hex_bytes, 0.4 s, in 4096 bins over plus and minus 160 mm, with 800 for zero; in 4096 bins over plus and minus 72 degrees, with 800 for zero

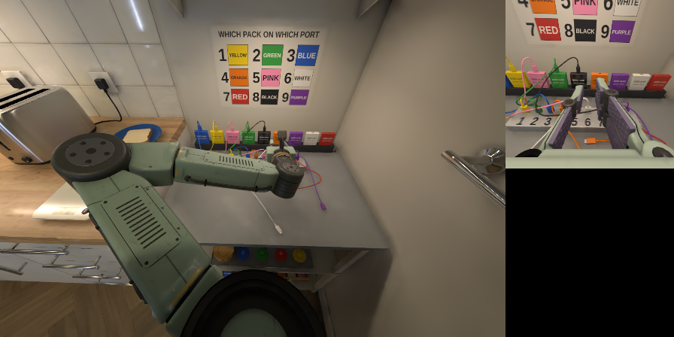R 87 369 507, 3 27 96, 100 -2 -3, 20. Base. Head 1 45. Camera 529, 0 70 71, 100 0 0

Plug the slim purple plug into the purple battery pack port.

6E3AEF47B81657D7D2D53800800800800800
